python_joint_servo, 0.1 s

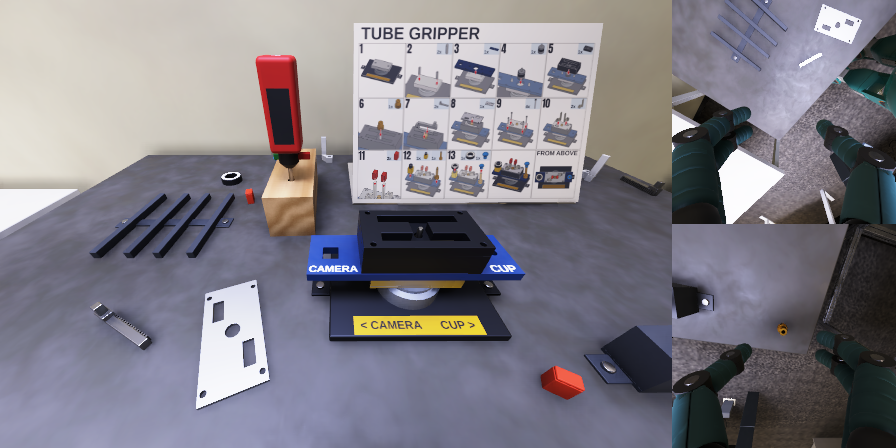R joints 42 119 -72 105 106 -50 72, 257 -617 86, 2 -9 -100, 25 -96 10, 71, tips 0 -45 145, 12 43 147, -12 44 147. L joints 142 98 -122 124 -65 85 -101, 331 327 276, 0 -1 -100, -82 -57 0, 72, tips 0 45 145, 12 -44 147, -12 -43 147. Torso joints 484. Base. Head 0 38. Camera 195 0 233, 79 0 -61, 0 -100 0
right.servo_j([0.729, 2.082, -1.256, 1.827, 1.852, -0.880, 1.263])
right.gripper.move(0.071)
right.move_thumb(0.000, -0.045, 0.145)
right.move_index(0.012, 0.043, 0.147)
right.move_middle(-0.012, 0.044, 0.147)
left.servo_j([2.481, 1.710, -2.127, 2.161, -1.134, 1.476, -1.765])
left.gripper.move(0.072)
left.move_thumb(0.000, 0.045, 0.145)
left.move_index(0.012, -0.044, 0.147)
left.move_middle(-0.012, -0.043, 0.147)
torso.move(0.484)
base.move(0.000, 0.000, 0.000)
head.move(-0.002, 0.659)

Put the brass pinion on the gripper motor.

right.servo_j([0.720, 2.070, -1.260, 1.828, 1.835, -0.863, 1.276])
right.gripper.move(0.072)
right.move_index(0.012, 0.044, 0.147)
left.move_thumb(0.000, 0.046, 0.145)
left.move_index(0.012, -0.045, 0.147)
left.move_middle(-0.012, -0.044, 0.147)
